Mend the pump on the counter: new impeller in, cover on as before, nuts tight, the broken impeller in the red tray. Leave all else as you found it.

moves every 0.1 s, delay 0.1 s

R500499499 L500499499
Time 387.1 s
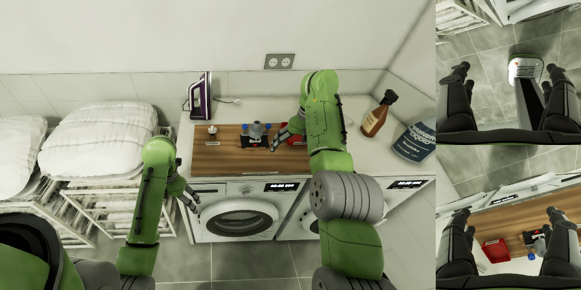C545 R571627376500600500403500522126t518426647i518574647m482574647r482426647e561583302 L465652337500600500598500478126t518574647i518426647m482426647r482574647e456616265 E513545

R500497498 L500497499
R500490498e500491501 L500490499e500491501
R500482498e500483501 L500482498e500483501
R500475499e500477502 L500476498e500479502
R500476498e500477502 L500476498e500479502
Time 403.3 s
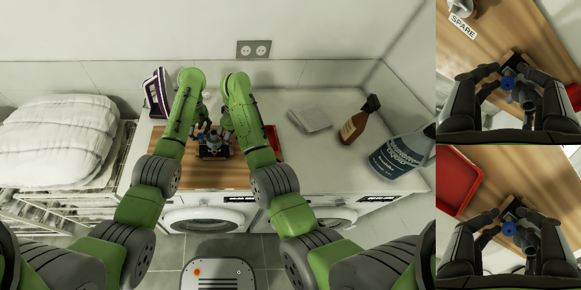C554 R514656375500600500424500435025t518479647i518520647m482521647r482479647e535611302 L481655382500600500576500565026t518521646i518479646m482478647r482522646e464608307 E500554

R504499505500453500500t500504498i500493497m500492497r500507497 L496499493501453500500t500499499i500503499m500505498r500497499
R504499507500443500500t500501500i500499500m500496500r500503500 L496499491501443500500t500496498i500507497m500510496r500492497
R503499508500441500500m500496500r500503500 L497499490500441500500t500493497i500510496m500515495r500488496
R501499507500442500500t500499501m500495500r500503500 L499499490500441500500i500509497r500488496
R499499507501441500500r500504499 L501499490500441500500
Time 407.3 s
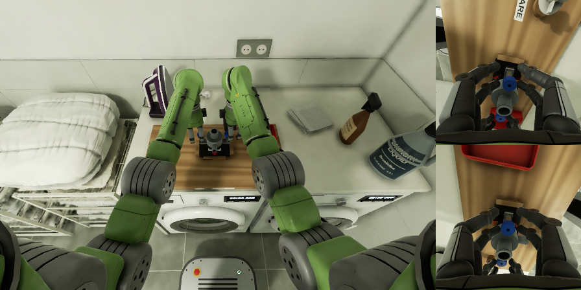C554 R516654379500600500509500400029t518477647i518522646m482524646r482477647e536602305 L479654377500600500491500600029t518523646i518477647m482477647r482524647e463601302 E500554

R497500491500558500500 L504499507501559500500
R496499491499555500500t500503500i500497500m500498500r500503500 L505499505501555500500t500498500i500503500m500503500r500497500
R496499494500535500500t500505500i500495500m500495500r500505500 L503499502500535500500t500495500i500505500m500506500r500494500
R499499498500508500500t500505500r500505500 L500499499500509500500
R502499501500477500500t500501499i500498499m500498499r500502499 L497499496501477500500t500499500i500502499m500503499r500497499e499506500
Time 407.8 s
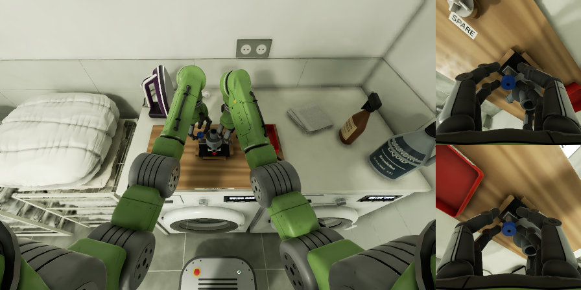C554 R514654375500600501424501435025t518480647i518521647m482522647r482479647e535609302 L480654381500600500576500565026t518521646i518479647m482479647r482521647e464604306 E500554

R504499505500454500500t500503498i500495498m500494498r500507497 L496499493501453500500t500498499i500506498m500507497r500493497e498505496
R504499507500443500500t500506497i500491496m500489496r500512495 L496500491500443500500t500494497i500510496m500511495r500488495
R503499507500441500500t500507498i500490497m500487496r500513496 L497499490500441500500t500493497i500511496m500513495r500486495
R500499507500441500500 L499499489500441500500m500512496
R498498507501441500500m500488496r500512496 L500499489500441500500
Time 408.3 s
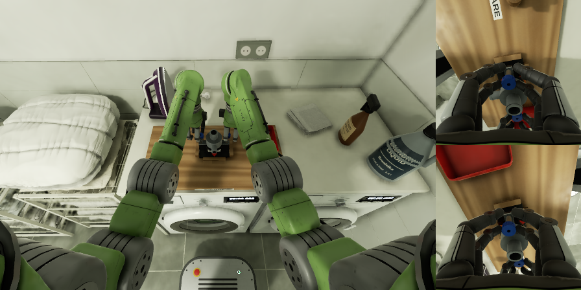C555 R516656378500600500492500400009t518487644i518511643m482520646r482481646e535605304 L479655378500600500509500600008t518514644i518490643m482482646r482520646e463606303 E500554

R497498506501442500500 L502499490500441500500
R496499505501446500500t500490503i500513504m500501501r500498501 L503499491499445500500
R497499502501465500500t500488503i500515504m500504501r500495501 L502499493499466500500t500503501i500496501m500507497r500490497
R499499499500491500500m500504501 L499499496500492500500t500507503i500489504m500500499r500497499
R502499495500523500500m500503500r500496500 L496499500500523500500t500510503i500485504m500495501r500502500
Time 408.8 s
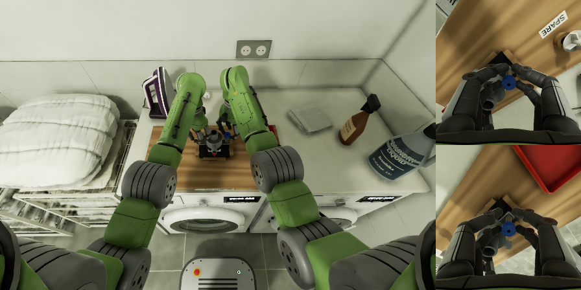C555 R514655382500600500576500435020t518481646i518517646m482521647r482479647e534599307 L481655374500600500424500565004t518513643i518493642m482482646r482521646e463602299 E500554

R504499492500547500500m500501500r500499500 L495499503500547500500t500508502m500495501
R504499490500557500500 L496499505500557500500i500493501m500496501r500502500
R503499490500558500500r500501500 L497499507500559500500
R501499491500559500500 L500499508500559500500
R499500491500559500500 L502499508500559500500m500501500
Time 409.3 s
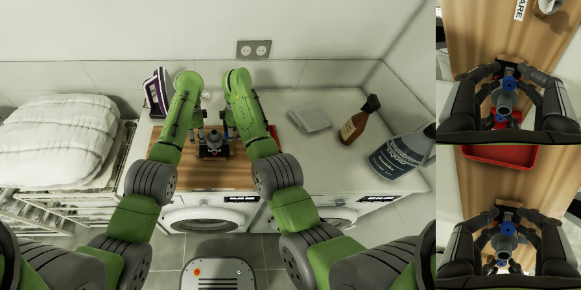C554 R516655379500600500509500400030t518477647i518523647m482524647r482476647e536605305 L479655377500600500491500600028t518523646i518478646m482477647r482524647e463605302 E500554

R497500491500559500500 L504499507500559500500m500501500r500499500
R496500492499555500500t500503500i500497500m500496500r500503500 L504499506501555500500t500498500i500502500m500503500r500497500
R497499494499534500500t500506500i500495500m500494500r500506500 L503499502501534500500t500495500i500504500m500505500r500495500
R499499497500508500500t500501500i500499500m500498500r500502500 L501499499500509500500r500495500
R502499501500477500500t500504498i500495498m500493497r500506498 L498499496500478500500t500499500i500501500m500503499r500497499
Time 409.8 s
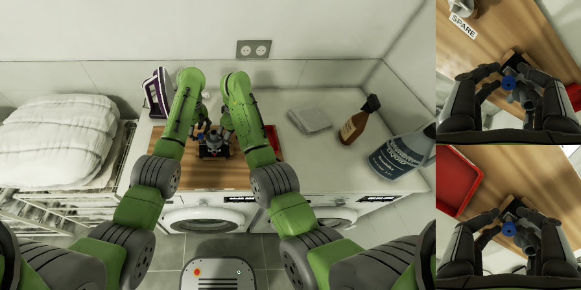C555 R514656375500600500424500435025t518480647i518521647m482521647r482479647e535611302 L480655381500600500576500565026t518521646i518479646m482479647r482522647e464607306 E500554

R504499505500453500500t500506497i500491496m500489495r500510496 L496499493501453500500t500498498i500505498m500507497r500493497
R504499507500443500500t500508497i500488496m500486495r500513495 L496499490501442500500t500494497i500510496m500512495r500488495
R502498507500441500500 L497499490500441500500i500510496m500512495r500487495
R500498507501441500500e500493505 L499499490499441500500e499495494
R498498507501441500500 L501499490500441500500r500487496
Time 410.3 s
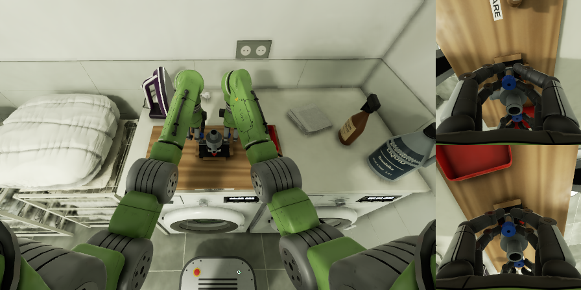C554 R516656378500600499492499400006t518488644i518509643m482519646r482481646e535606304 L479655378500600501509499600009t518514644i518489643m482482646r482521646e463605303 E500554

R497498507500442500500 L503499490500442500500i500501500m500511496
R496498505500446500500i500501500m500488496 L504499491500446500500
R497498502501466500500t500497501i500504501m500491497r500508497 L502499493500466500500t500502501i500497502m500507498r500491497
R499498499501487500500t500492502i500510503m500498499r500502499 L500499496499488500500t500507502i500491503m500501500r500497499
Rt500490503i500514504m500503500r500497500 Lt500510503i500487504m500496501r500502500
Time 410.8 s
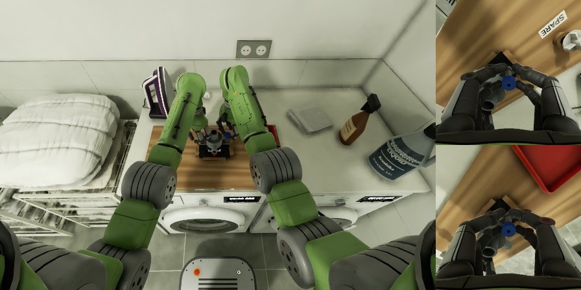C555 R514655382500600500576500435005t518488644i518509643m482519646r482481646e534601307 L481655374500600501424499565006t518513644i518491643m482482646r482521646e463602298 E500554

Rt500492502m500504500r500497500 Li500489503m500495501r500502500
Lm500495500r500502500
Lm500497500
R500500499500504500500 L500499500501504500500m500499500
R503500497500525500500i500501500 L498499502500524500500
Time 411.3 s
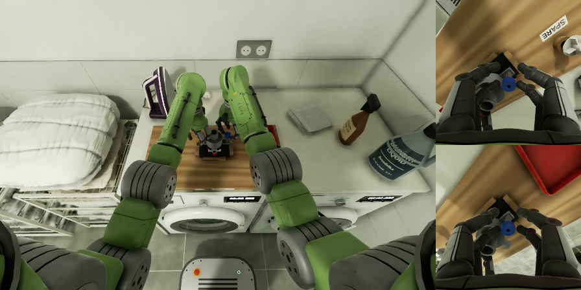C554 R514655382500600500577500437029t518478646i518522646m482523646r482477646e534601308 L480655374500600500423500564029t518523647i518478647m482477646r482523646e463602299 E500554

R505499493500547501500 L496499504500546500500
R505500491500557500500 L496499507500556500500
R503499490500558500500 L498499507500558500500r500499500
R500499490500558500500 L500499507500559500500
R498499490500559500500 L501499507500559500500
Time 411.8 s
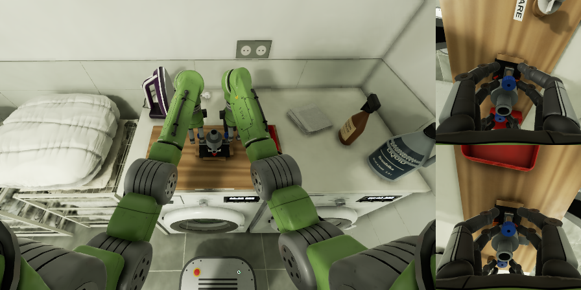C554 R516655379500600501509501400030t518477646i518523646m482523646r482477646e535606305 L479655377500600500491500600029t518523647i518478647m482476646r482523646e463604302 E500554

R497500490499559500500 L503499507501559500500
R496500492499554500500t500502500i500498500m500498500r500502500 L505499506501555499500t500497500i500503500m500503500r500498500
R497499495500534500500t500505500i500495500m500496500r500504500 L504499502500535500500t500495500i500505500m500505500r500495500
R499499498500509500500 L501499499500509500500
R502499501500478500500i500496500m500499500r500504500 L498499495500477500500t500499500i500502500m500501500r500498500
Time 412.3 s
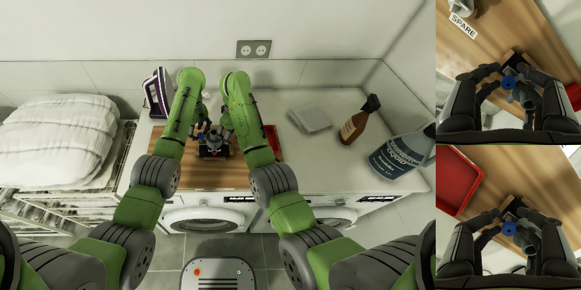C554 R514655376500600500424500435026t518479646i518521646m482522646r482478646e535612303 L480655381500600500576500565024t518520647i518480647m482479647r482522647e464607307 E500554

R504499504500453500500t500501499i500497499m500496499r500503499 L495499492500453500500t500497499i500505498m500505498r500494498
R504499506500442500500t500504498i500493497m500491497r500508497 L495499491501443500500t500494497i500510496m500510496r500489496
R503499507500441500500t500507497i500489495m500487495r500512495 L497500490500441500500t500493497i500511496m500512496r500487495
R500498508500441500500i500491497m500488496e500493505 L499499490500441500500e499496494
R498498508501441500500r500511496 L500499490500441500500i500503499
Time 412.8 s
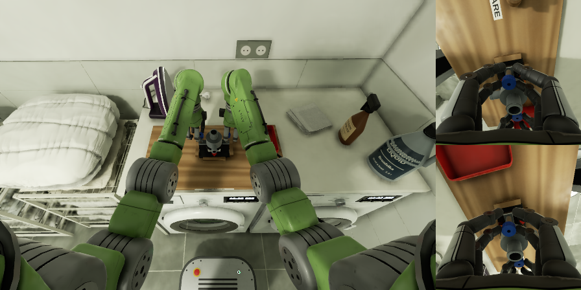C554 R516655378500600500492500400011t518486645i518512644m482520646r482481646e535608305 L479655378500600500509500600007t518513644i518490644m482482645r482521646e463605303 E500554

R496498507501442500500t500501500i500499500 L502499490500441500500
R496498505501445500500 L503499490499445500500t500510503i500486504m500496501r500501500
R497498502500465500500t500497501i500504501m500492497r500507498 L502499493499466500500t500512503i500484504m500494501r500503500
R499498499500492500500t500492502i500510503m500498500r500501500 L499499496500492500500m500493501
R502498496501523500500t500489503i500514504m500503501r500497501 L497499501500522500500t500504501r500501500
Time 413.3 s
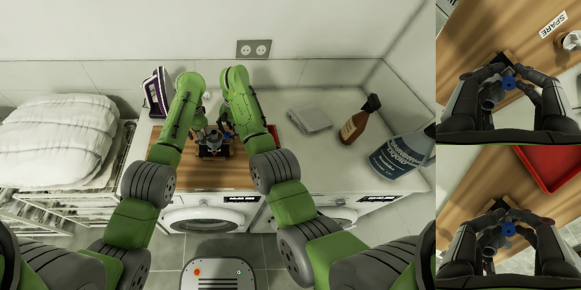C555 R514655382500600500576500436004t518489644i518508643m482519646r482481646e534602308 L480654374500600500424500565020t518519646i518483646m482480646r482523646e463601299 E500554

R505498493501546500500t500491502i500512503m500503501r500496501 L496499504500546500500m500499500
R505499491500557500500m500502500 L497499507500557500500
R503501490500559501500 L498500508500559500500m500501500
R501501490500559500500 L500499508500559500500r500499500
R499500490499558500500 L502499507501558500500
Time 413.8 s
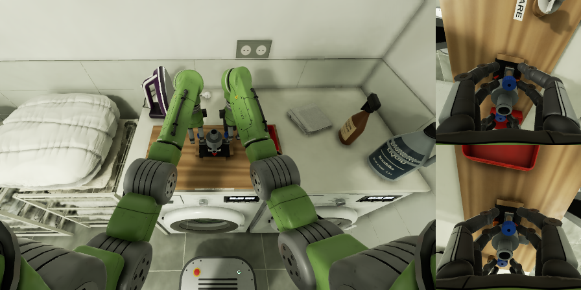C554 R516655379500600501509501400029t518477646i518522646m482523647r482477647e535608306 L479655377500600500491500600030t518523647i518477647m482476647r482524647e463604303 E500554

R496499490499559500500 L503499506501559500500
R495499491500555500500t500502500i500498500m500497500r500503500 L504499505501555500500t500497500i500503500m500503500r500498500
R497499494500534500500t500505500i500495500m500495500r500505500 L503499503500535500500t500494500i500505500m500505500r500495500
R500499498500508500500m500495500r500505500 L501499500500509500500m500505500
R502499502500478500500t500501499i500498499m500498499r500502499 L498499496501478500500t500499499i500501499m500502499r500498499
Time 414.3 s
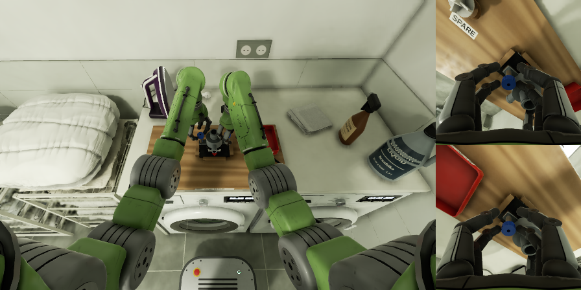C554 R514655375500600500424500435026t518479646i518521646m482521647r482479647e535614303 L480655381500600500576500565025t518520647i518479647m482479647r482522647e464607307 E500554

R504499505500454500500t500502499i500495498m500493497r500507497 L496500492501453500500t500497498i500505498m500506498r500494498
R504499506500443500500t500505497i500491496m500488495r500512495 L496499490500442500500t500499500i500501500m500503500r500496500
R503499507500441500500t500506498i500490497m500487496r500513496 L497499490500441500500t500500501
R501498507500441500500i500493498r500512496 L499499490500442500500t500501501r500495500
R499498507501441500500i500497499m500488496e500493505 L501499490499441500500m500503500r500494499e500495494
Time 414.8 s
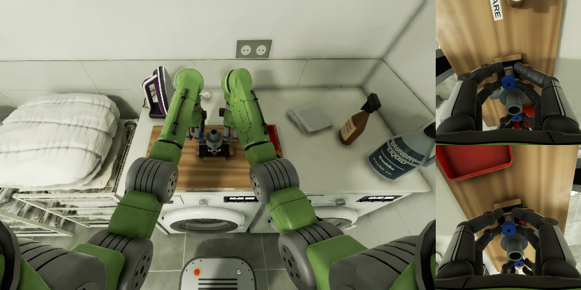C554 R516655378500600500492500400010t518485644i518512643m482520646r482481646e535609305 L479654378500600501508499600018t518517646i518483646m482481647r482521647e463604303 E500554

R497499507501441500500 L503500490499441500500r500493499
R496498506501445500500 L505500491500445500500t500503500i500497500m500501499r500496498
R498498503500466500500t500498501i500504501m500491497r500508497 L503500494500466500500t500505500i500495500m500497499r500499498
R500498500500492500500t500493502i500510503m500498499r500501499 L501500497499492500500t500505500
R503499496501522500500t500491502i500513504m500503500r500497500 L498499501499523500500m500497499r500499498
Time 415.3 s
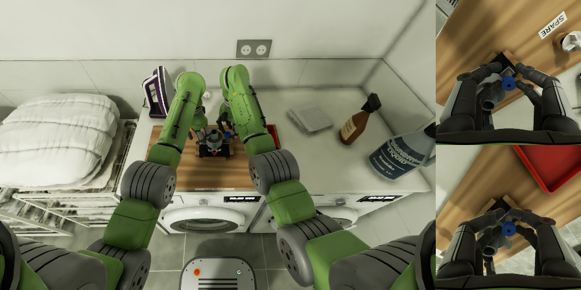C554 R514655382500600500576500435006t518487644i518509642m482520646r482481646e534604308 L480654374500600501424500565024t518520647i518480646m482480647r482521647e463601299 E500554

R505499493501547500500t500492502i500511503m500503500r500496500 L496499505500546500500m500498500r500499499
R505499490500558500500r500496501 L497499506501557500500
R503500490500559500500r500498501 L499499507500558500500
R501499490500558500500 L500499507500559500500r500499500
R499500490499558501500 L502498508500559500500r500499500
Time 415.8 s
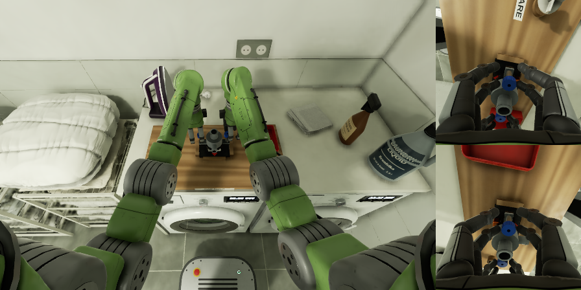C554 R516654379500600501509501400029t518477647i518522646m482523646r482477647e535609306 L479654377500600500491500600029t518523647i518477646m482477646r482522646e463604302 E500554

R496499490500559501500 L503499507501559500500
R495499491500555500500t500503500i500498500m500498500r500504499 L505499505501555500500t500497500i500502500m500502500r500501500
R497499494499534500500t500505500i500496500m500496500r500506499 L503499502500535500500t500495500i500504500m500505500
R500499498499508500500t500505500r500505500 L501499499500509500500t500495500i500504500
R502499502500478500500t500501500i500499500m500499500r500501500 L498499496501477500500t500498500i500502500m500502500r500497500
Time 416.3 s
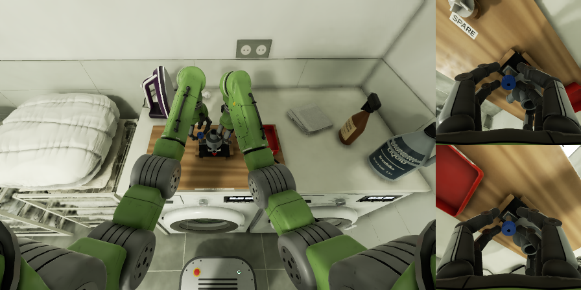C554 R514654375500600500424500435026t518480647i518521646m482522646r482479646e534615304 L480654381500600500576500565025t518521647i518479646m482479646r482523646e464606307 E500554

R504499505500453500500t500502499i500496499m500495499r500504499 L496499493501453500500t500496498i500507498m500507498r500491498
R504499506500443500500t500505498i500492497m500490497r500510496 L496499491500443500500t500493497i500511496m500512496r500486496
R503499507501441500500t500508497i500489496m500487495r500513495 L497499490500441500500t500492497i500511496m500513495r500486496
R501499508501441500500 L499499490500440500500t500495498
R499499507501441500500t500503499m500488496 L501499490500441500500r500487496
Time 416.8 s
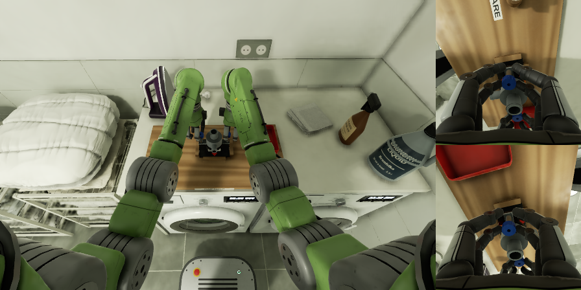C554 R515654378500600500491500400011t518486645i518513644m482520646r482481646e535610306 L479654378500600500509500600006t518512644i518490643m482482646r482521646e463604303 E500554

R497498507501441500500 L502499490500441500500t500507503i500491504m500500501r500497501
R496498505501445500500 L503499491500445500500t500511504i500487505m500496501r500500501e501495495
R497498502501466500500t500497501i500503502m500492498r500508498 L502499493500466500500t500512503i500486504m500494501r500502501
R499499500501488500500t500492502i500510503m500498499r500501499 Lt500507501m500494500r500502499
R501499499t500489503i500514504m500503501r500497501 Li500496500m500497500
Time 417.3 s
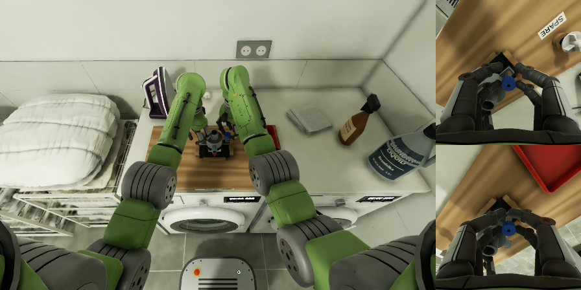C554 R514655382500600500576500435004t518489644i518509643m482520646r482481646e534605308 L480655374500600501424499565022t518520647i518481647m482479647r482522647e463602299 E500554

R501499499500500500500t500491502r500496501 L501499499499500500500m500500499
Rm500503501r500496501
Rm500502500r500498500 Lm500501500
R501499498500504500500m500501500 L499499500501504500500
R503499496500525500500 L498499502501524500500
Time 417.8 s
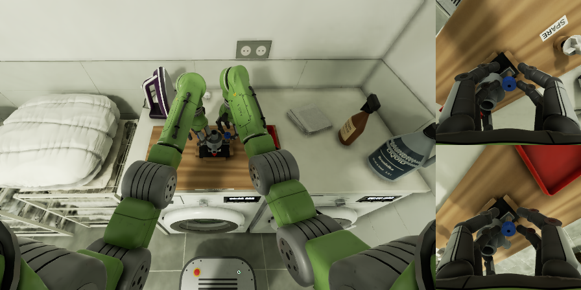C554 R514655382500600500577500437029t518477647i518522646m482523647r482477647e534605308 L480655374500600500423500564029t518523647i518477647m482477646r482524646e463602299 E500554

R505499493500547500500 L496499504500546500500
R504499491500556500500 L496499507500556500500
R503500490500558500500 L498500508500559500500r500499500
R501500490500558500500 L500499507500559500500
R499499490500559500500 L502499507500558500500
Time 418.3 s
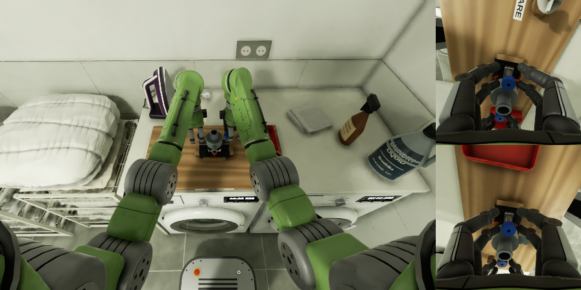C554 R516655379500600500509500400029t518477647i518522647m482523647r482477647e535610306 L479655378500600500491500600029t518523647i518477647m482477647r482524646e463605303 E500554

R496500491499559500500 L504499507500559500500
R495499492499555500500t500503500i500497500m500497500r500503500 L505499505501555500500t500497500i500503500m500503500r500498500
R497499495500534500500t500505500i500495500m500494500r500505500 L503499502501535500500t500494500i500505500m500505500r500496500
R499499498500508500500r500505500 L501499499500509500500t500495500m500505500r500496500
R502499501500478500500t500501499i500497499m500495498r500503499 L498498496500477500500t500498499i500503499m500503499r500498499
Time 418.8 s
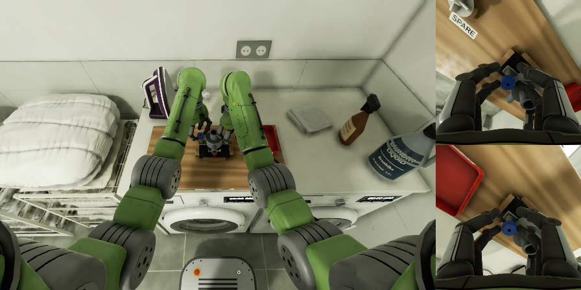C554 R514655376500600500424500435025t518480647i518520647m482522647r482479647e534615304 L481655381500600500576500565025t518520647i518479647m482479647r482522646e464607306 E500554

R505499505500454500500t500503498i500494497m500491496r500507497 L496499493501453500500t500497498i500506498m500507497r500493498
R505499506500443500500t500506497i500490496m500486495r500512495 L496499491501443500500t500499500i500501500m500503499r500496500
R503499507500441500500t500506498 L497499490500441500500t500500501m500503500
R501499508500442500500 L499499490499441500500t500501501i500498501r500495500
R500498508501441500500 L501500490500441500500r500494499
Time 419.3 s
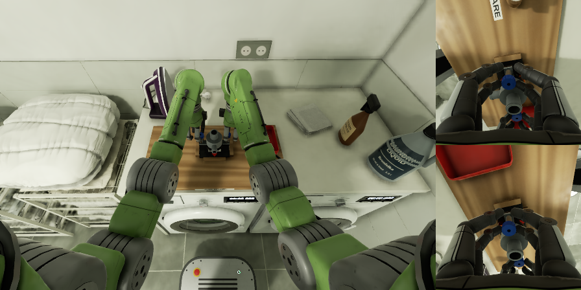C554 R516656379500600500492500400008t518487644i518510643m482520646r482481646e535611306 L479655378500600501508499600017t518517646i518484646m482481647r482521647e463605303 E500554

R498498507501441500500e500492504 L503500490500441500500m500504499r500493499e501496494
R497498506501445500500m500488496 L504500491500446500500t500503500i500497500m500501499r500496499
R498498503501466500500t500497501i500503501m500492497r500507498e499489504 L503500494499467500500t500506500i500494500m500498499r500499498e501498499
R500498500501492500500t500493502i500510503m500498499r500501500e500494501 L501500497499492500500t500505500m500497499e500498502
R503499496501523500500t500490503i500514504m500503500r500497501 L498499501500522500500r500499498
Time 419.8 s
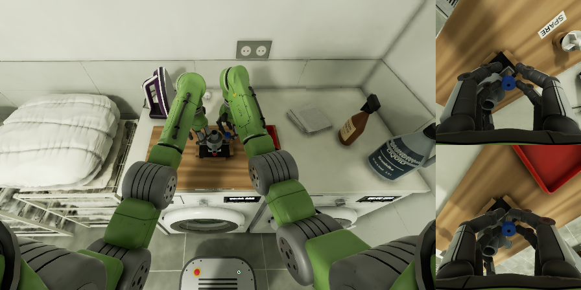C555 R514656382500600500576500435005t518487644i518509643m482520646r482481646e534605308 L481655374500600500424500565023t518520647i518481646m482480647r482521648e463603299 E500554

R505499493500547500500t500492502m500503500r500496500 L496499504500546500500m500498500
R505499491500557501500m500503500r500496500 L497499507500557500500
R503500491500558500500m500501500 L499499508500559500500r500499500
R501500490499558500500r500499500 L500499507500559500500r500499500
R499499490500558500500i500501500 L502499507500558500500
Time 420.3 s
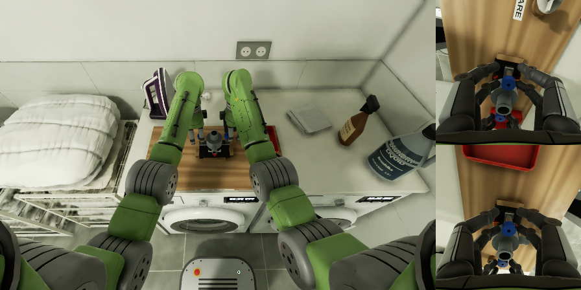C554 R516656379500600500509500400029t518477647i518522647m482523647r482477646e535611306 L479656378500600500491500600030t518523647i518477647m482477646r482522646e463606303 E500554

R497500490500559500500r500501500 L504499506501559500500
R495499491500555500500t500503500i500497500m500497500r500502500 L505499505501555500500t500497500i500503500m500502500r500498500
R496498494500534500500t500505500i500495500m500495500r500504500 L503499503500534500500t500495500i500505500m500504500r500496500
R499499498499508500500t500505500r500504500 L500499500500509500500t500495500m500504500
R503500502499478500500m500499500r500504500 L497499496501478500500t500499500i500502500m500502500r500499500
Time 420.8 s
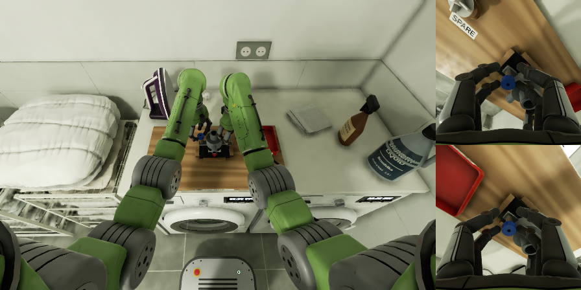C554 R514656376500600501424501435025t518480647i518521647m482522647r482478646e534616304 L481656381500600500576500565025t518520647i518479647m482479646r482521646e464608307 E500554

R505500505500454500500t500502499i500496499m500495498r500504499 L496499492501453500500t500497498i500505498m500506498r500494498
R504499506500443500500t500505498i500492497m500489496r500508497 L496499490500443500500t500494497i500510496m500511496r500489496
R503499507500441500500t500507497i500489496m500485495r500511496 L497499490500441500500t500493497i500510496m500512496r500487495
R501498507501441500500r500511496 L499499490500441500500
R499498507501441500500i500495498 L501499490500441500500
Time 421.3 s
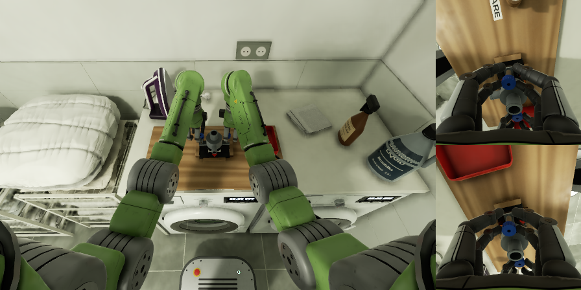C555 R516657379500600499491499400009t518487645i518512644m482520646r482481646e535611306 L479656378500600500509500600008t518513644i518489643m482482646r482520646e463606303 E500554

R497498507501441500500t500494503i500509504m500497501r500502501 L503499490500441500500i500501500
R496498506501445500500t500490503i500513504m500501501r500499501 L504499491500445500500t500501500
R497498503500465500500t500489502i500514503m500503500r500496501 L502499493500465500500t500503501i500496501m500506497r500491497
R500499499500492500500r500496500 L500499496499492500500t500508502i500490503m500500499r500498499
R502499495501523500500m500502499e500501502 L497499500499523500500t500510503i500486504m500496501r500502500e499506507
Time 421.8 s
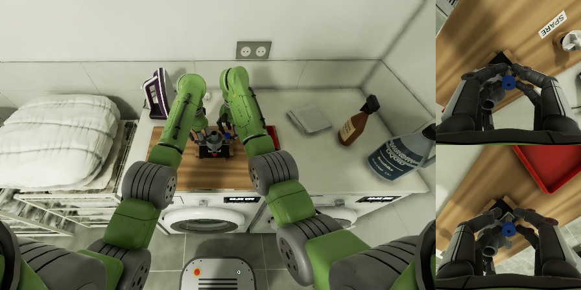C555 R514656382500600500576500436022t518480646i518518646m482522647r482479647e534605308 L481656374500600501424499565005t518512644i518491643m482482646r482520646e463602299 E500554

R504499492501547500500r500499499 L495499503500547500500t500508502m500495501r500502500
R504499490500557500500 L496499506500557499500t500505501r500502500
R503499490500558500500 L498499508500558500500
R501500490500558500500 L500499508500559500500
R499500490500559501500 L502499508500559500500
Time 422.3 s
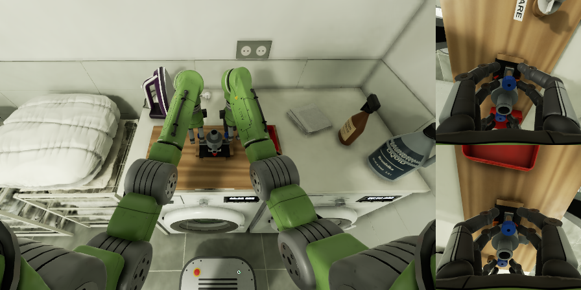C554 R516655380500600501509500400029t518477646i518523646m482523647r482477646e535609306 L479655378500600500491500600029t518523646i518478647m482477646r482524646e463605303 E500554

R497499491500559501500m500499500 L504499507501559500500m500501500r500499500
R496500492499555500500t500502500i500498500m500497500r500502500 L505499505501555500500t500498500i500503500m500502500r500498500
R497500494499534500500t500504500i500495500m500495500r500504500 L503499502500535500500t500496500i500505500m500505500r500496500
R499499498500508500500m500495500 L501499499500509500500t500496500r500496500
R502499502500477500500t500503500m500501500r500504500 L498499496501477500500t500496500m500504500r500496500
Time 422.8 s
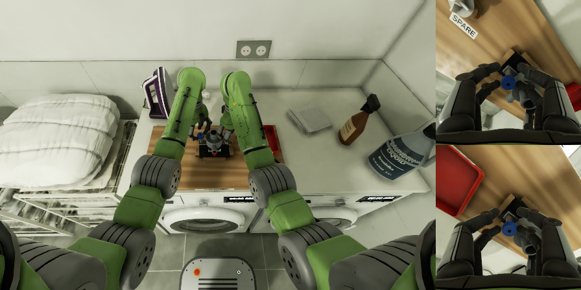C554 R515655376500600500424500435026t518479646i518521646m482522647r482478646e535614304 L481655381500600500576500565026t518521646i518480647m482478646r482522646e464607307 E500554

R504499505500453500500i500497499m500495498r500503499 L496500493501453500500t500498500i500504499m500504499r500496499
R504499506500444500500t500504498i500493497m500490496r500508497 L496499491500443500500t500496498i500508497m500509497r500491497
R503498507500442500500t500507497i500489496m500485495r500512496 L497499490500441500500t500494497i500511495m500512495r500487495
R501498508501441500500m500487496 L499499490500441500500i500509496
R499498508501441500500t500503499i500495498r500511496 L501499490500441500500i500505498
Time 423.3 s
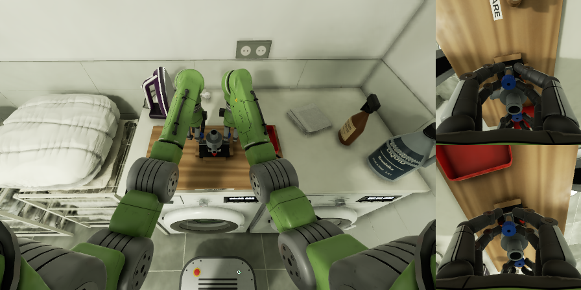C554 R516655379500600499491499400011t518485645i518512644m482520646r482481646e535610306 L479655378500600500509500600010t518515645i518489644m482482646r482520646e463605303 E500554

R497498507501441500500 L502499490500441500500r500488496
R496498505501445500500 L503499491500445500500i500500501
R497498502501466500500t500497501i500504501m500491497r500507498 L502499493499466500500t500503501i500496502m500507498r500491497
R499498500501488500500t500493502i500510503m500498499r500501499 Lt500507502i500489503m500500499r500498499
R501498499t500490503i500514505m500503501r500496501 Lt500510503i500485504m500496501r500502500
